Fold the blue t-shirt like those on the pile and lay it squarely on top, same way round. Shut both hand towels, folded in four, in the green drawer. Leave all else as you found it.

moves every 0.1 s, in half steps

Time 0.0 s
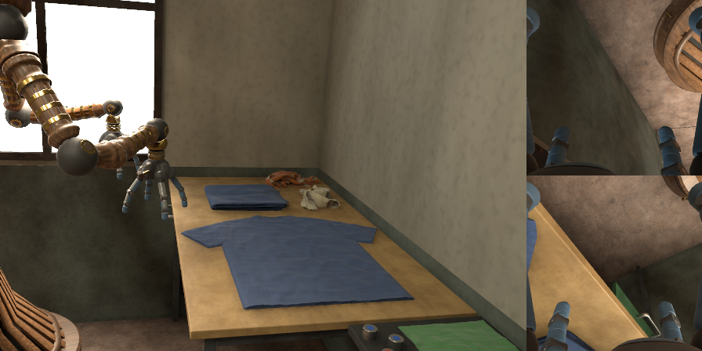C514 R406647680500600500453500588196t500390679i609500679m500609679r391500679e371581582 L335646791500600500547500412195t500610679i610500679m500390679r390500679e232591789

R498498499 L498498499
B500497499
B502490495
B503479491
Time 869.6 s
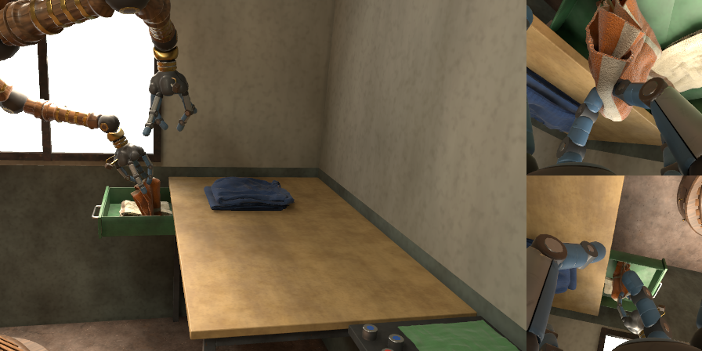C514 R424567653509599510407504538035t500473679i644500660m500527679r355500659e414472544 L378647751547587511415548480004t500506678i616500677m510482679r385500677e242570757

L488506499501500496500
L494504498
hold
L497498500
hold
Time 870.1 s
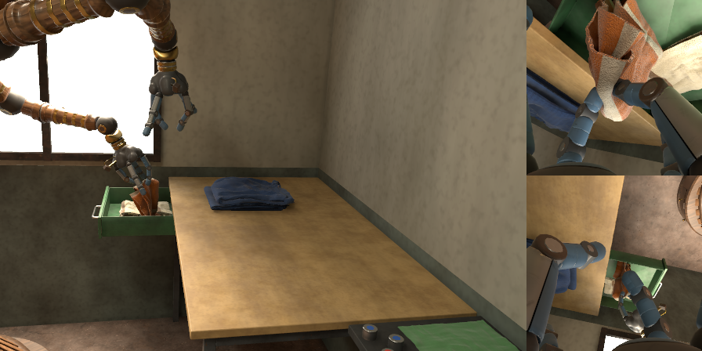C514 R424567653509599510407504538035t500473679i644500660m500527679r355500659e414472544 L377648751549587512416550480004t500506678i616500677m510482679r385500677e240572757

hold
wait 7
L502500501500500497500
L504502501501500496500
L506506502501500496500
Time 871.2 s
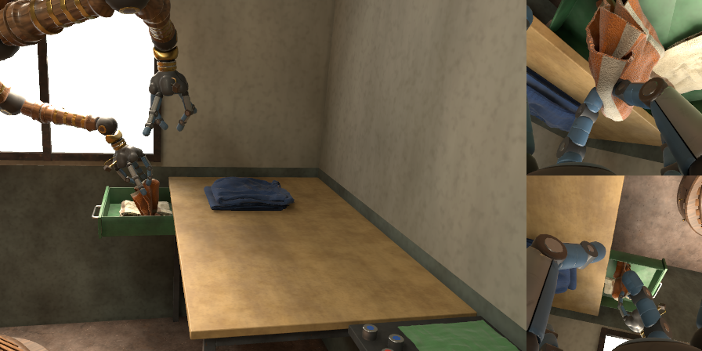C514 R424567653509599510407504538035t500473679i644500660m500527679r355500659e414472544 L378648751550586512416551480004t500506678i616500677m510482679r385500677e240572756

L508506503501500496500
L508506503502500494500
L508508503502500494500e503504495
L506510502500500493500e503504495
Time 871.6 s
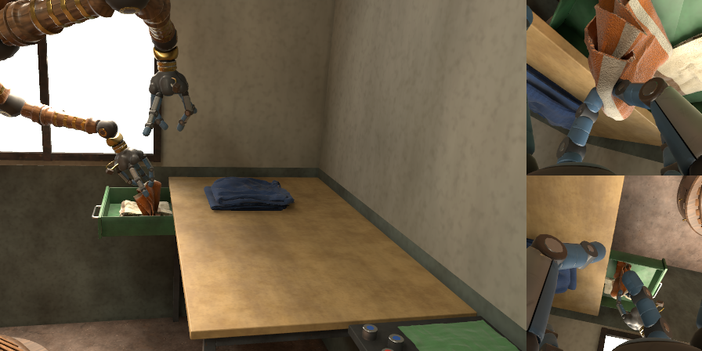C514 R424567653509599510407504538035t500473679i644500660m500527679r355500659e414472544 L380650752553584512418554481004t500506678i616500677m510482679r385500677e241574755

L506510502500500493500
L506510502501500491500
L506510502503500492500
L503512502502500494500
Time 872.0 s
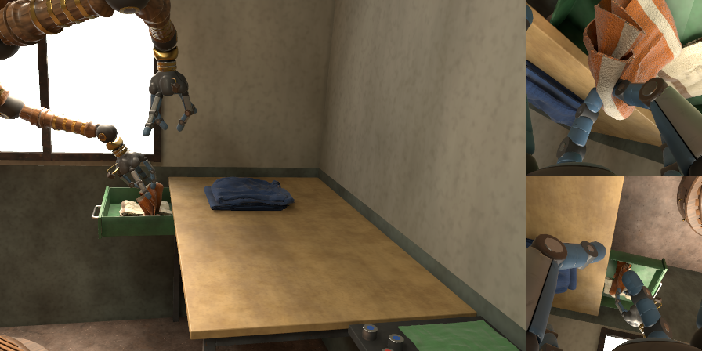C514 R424567653509599510407504538035t500473679i644500660m500527679r355500659e414472544 L382653753557581513421558481004t500506678i616500677m509482679r385500677e240576753

L504512501500500493500
L503514502501500491500
L502512501503500492500
L502512501502500494500
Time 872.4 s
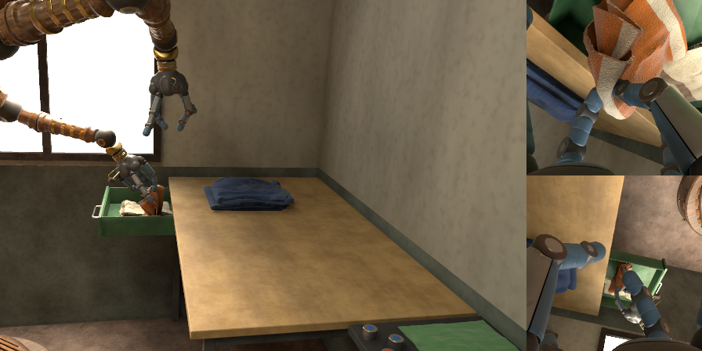C514 R424567653509599510407504538035t500473679i644500660m500527679r355500659e414472544 L384656753561578514424562482004t500505678i616500677m509482679r385500677e239579750

L503512500502500494500
L500514500502498494500
L500512500502498494500
L500510500501500496500
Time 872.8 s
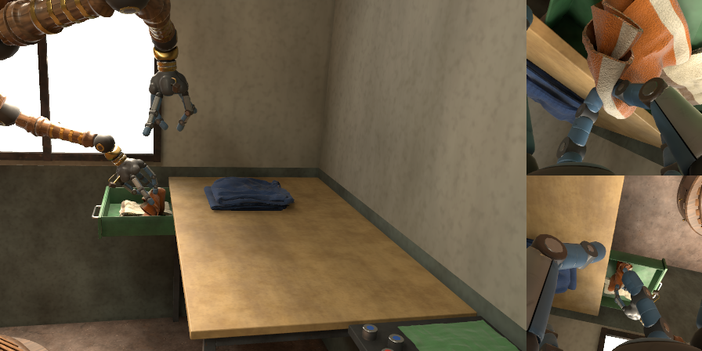C514 R424567653509599510407504538035t500473679i644500660m500527679r355500659e414472544 L385659753563576515426565482004t500505677i616500677m509482679r385500677e238582748

L497508500501500496500
L497504500
hold
hold
hold
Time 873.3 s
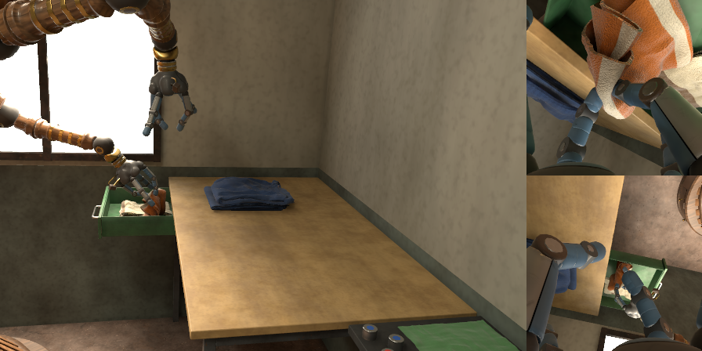C514 R424567653509599510407504538035t500473679i644500660m500527679r355500659e414472544 L385661753565574515428567483004t500505677i616500677m509482679r385500677e238583746

hold
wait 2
L491494499
L485490497
L483488496
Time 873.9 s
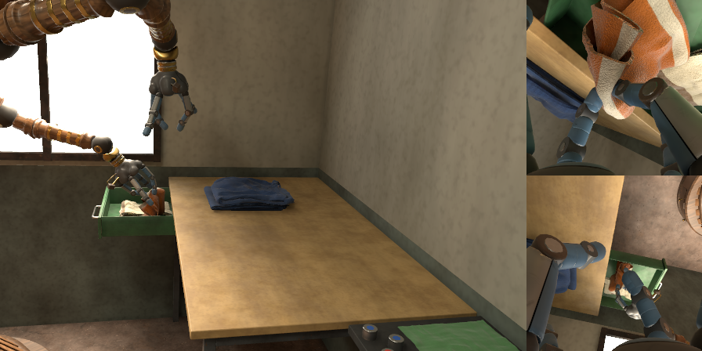C514 R424567653509599510407504538035t500473679i644500660m500527679r355500659e414472544 L383659753565574515428567483004t500505677i616500677m509482679r385500677e236584747

L485488494499502502500
L483488496
L482488497499500502500e492490511
L479490495e491492509
